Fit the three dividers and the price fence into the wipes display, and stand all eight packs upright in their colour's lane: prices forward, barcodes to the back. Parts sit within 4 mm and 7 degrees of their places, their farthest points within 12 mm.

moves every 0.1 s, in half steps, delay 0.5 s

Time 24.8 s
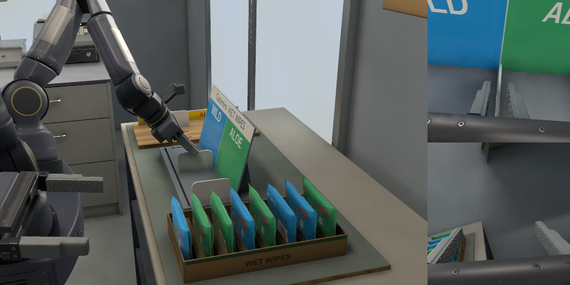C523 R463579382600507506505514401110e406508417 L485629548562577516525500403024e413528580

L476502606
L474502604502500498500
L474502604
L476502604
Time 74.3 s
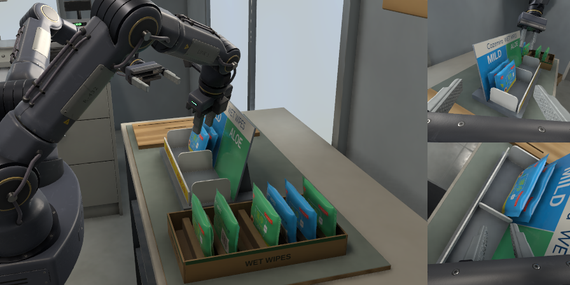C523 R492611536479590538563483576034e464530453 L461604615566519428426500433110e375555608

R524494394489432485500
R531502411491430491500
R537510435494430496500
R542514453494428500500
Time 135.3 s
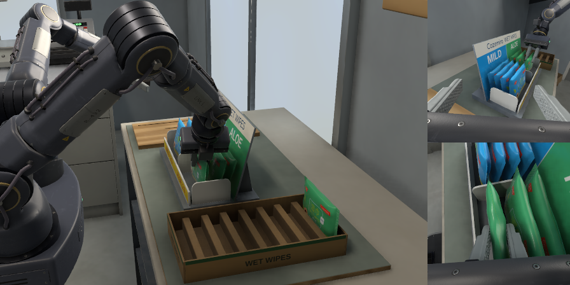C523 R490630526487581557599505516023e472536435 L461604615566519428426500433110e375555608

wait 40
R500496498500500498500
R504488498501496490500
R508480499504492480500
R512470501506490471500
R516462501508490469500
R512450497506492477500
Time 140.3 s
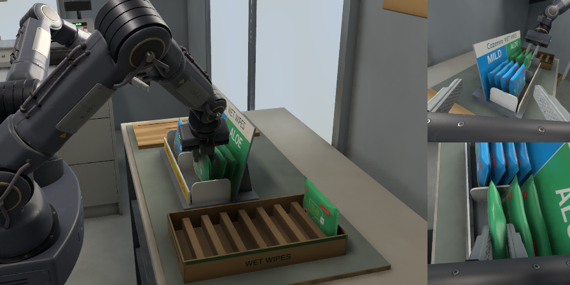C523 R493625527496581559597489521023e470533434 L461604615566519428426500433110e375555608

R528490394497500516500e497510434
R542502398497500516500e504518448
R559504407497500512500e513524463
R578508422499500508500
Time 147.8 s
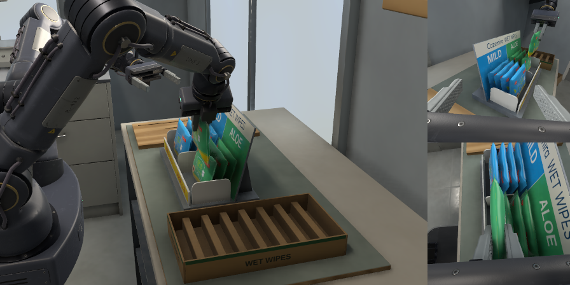C523 R491604522485581557597500525016e462526425 L461604615566519428426500433110e375555608

hold
hold
hold
hold
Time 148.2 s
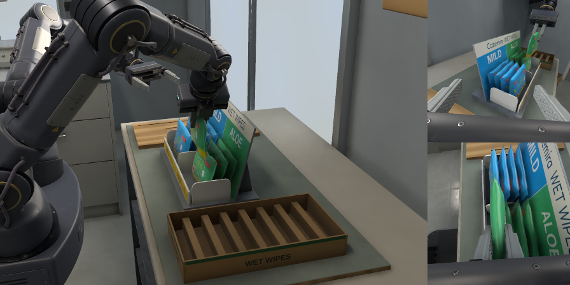C523 R490604527486581557597500525016e463526430 L461604615566519428426500433110e375554608

hold
R492514497
R481534493500498500500
R471558488500496502500
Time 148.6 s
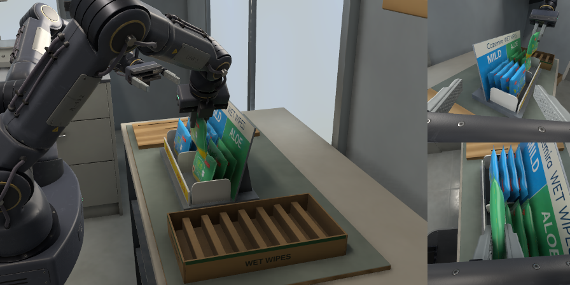C523 R490604527486581557597500525016e463526430 L461604615566519428426500433110e375555608

R465572487500496502500
R475574490
R490562495e531530508
R502552498
R508540499
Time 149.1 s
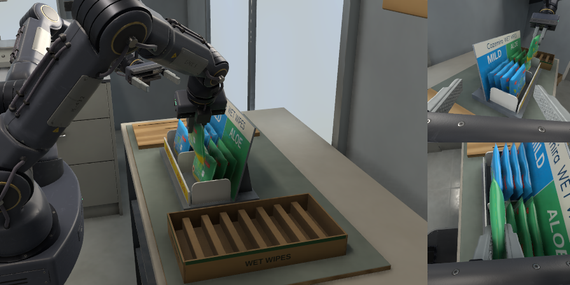C523 R487609526485581557597500525016e463527430 L461604615566519428426500433110e375555608

R506532500
R502526498
hold
R498504496500498500497
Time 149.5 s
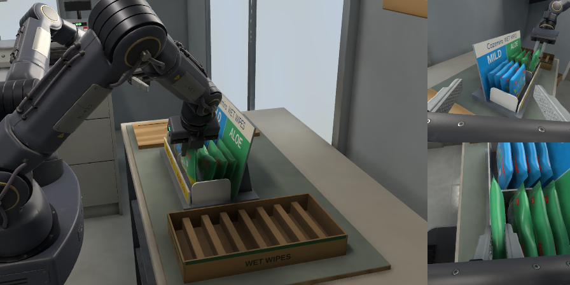C523 R483623525483581556596501527016e468531431 L461604615566519428426500433110e375555608

hold
R498498498500500500500
hold
hold
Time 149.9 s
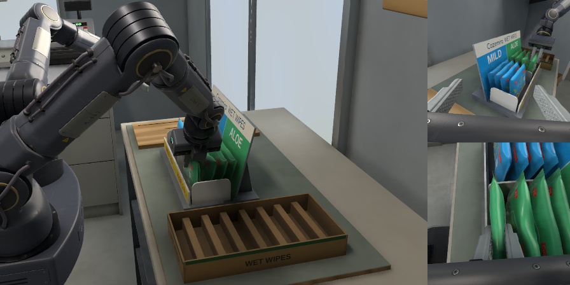C523 R485630525484581557596501527016e472536432 L461604615566519428426500433110e375554608

hold
hold
R500498498500500500507
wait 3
R500498498502500498500
R504490500503500490500
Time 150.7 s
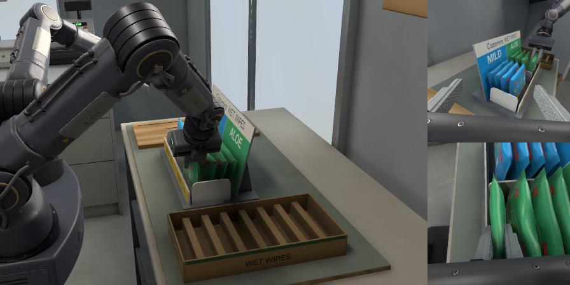C523 R485630525483581556596501527015e473536432 L461604615566519428426500433110e375554608

R510480499505502482500
R518470503508504473500
R522464502510504471500
R520456498506502475500
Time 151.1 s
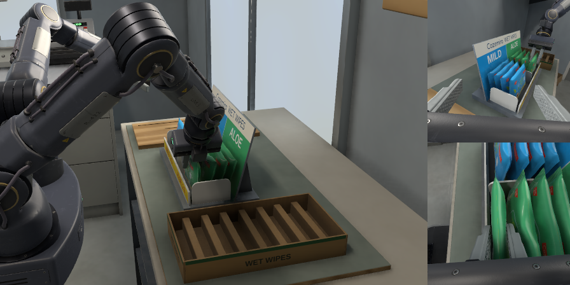C523 R485630525483581556596501527022e473536432 L461604615566519428426500433110e375554608

R509448491503502488500
R486438479502500504500
R463432465501500518537
R440438452502498524500
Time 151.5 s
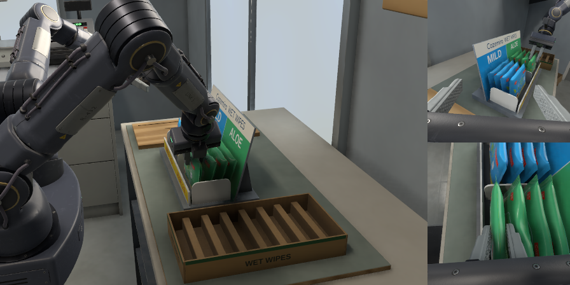C523 R487627526493580559596489526022e469532432 L461604615566519428426500433110e375554608

R428454451502498526500
R437468461502498524500e474492454
R454478473501500518500
R477490486
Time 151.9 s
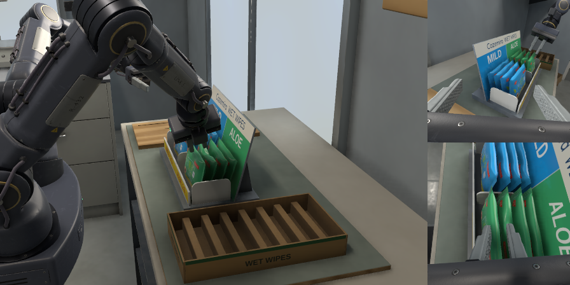C523 R488616524501579562595480524022e463526428 L461604615566519428426500433110e375555608

hold
hold
hold
R498498496
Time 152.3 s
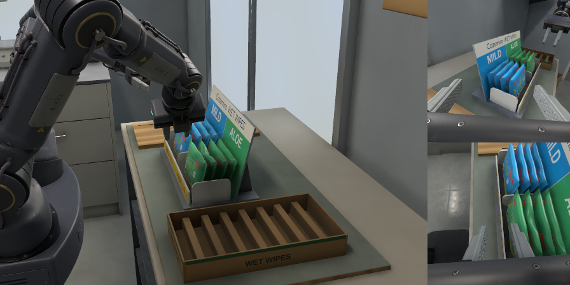C523 R476606515488577562597495525042e455522417 L461604615566519428426500433110e375555608

hold
hold
hold
hold
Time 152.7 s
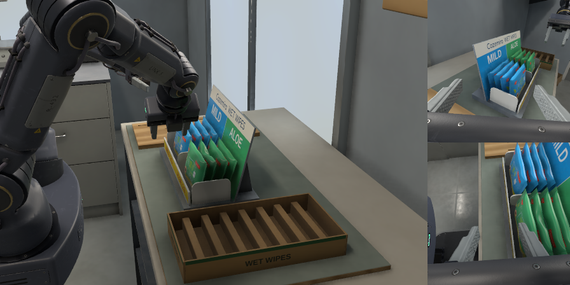C523 R473605514485576563597499524059e453522415 L461604615566519428426500433110e375555608

hold
hold
hold
hold
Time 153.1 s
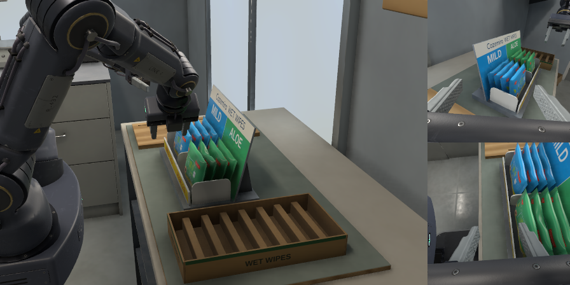C523 R473605514485576563597499525059e453522415 L461604615566519428426500433110e375555608

hold
hold
hold
hold
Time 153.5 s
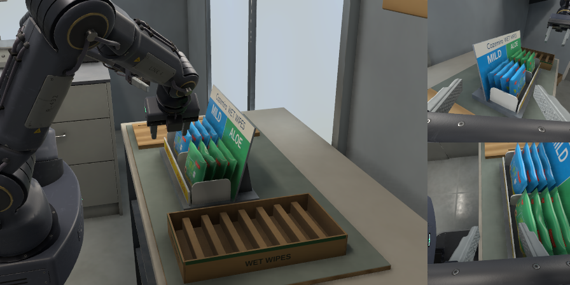C523 R473605514485576563597499525059e453522415 L461604615566519428426500433110e375555608

hold
hold
hold
hold
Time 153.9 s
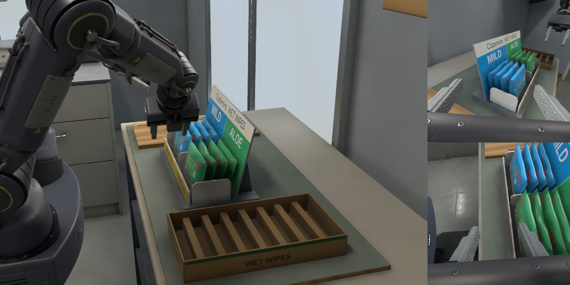C523 R473605514485576563597499525059e453522415 L461604615566519428426500433110e375555608

done
